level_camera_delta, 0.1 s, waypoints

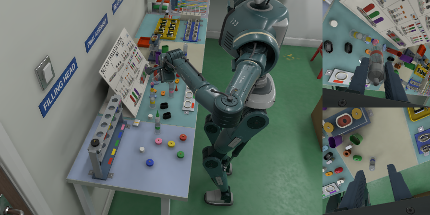R 79 673 1572, 1 100 0, 34 0 94, 37. L -3 726 976, -26 78 57, -13 -61 78, 25. Base. Camera 991, 0 69 73, 100 0 0

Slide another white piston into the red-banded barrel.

R500501500 L504478529498500499490 B500500500
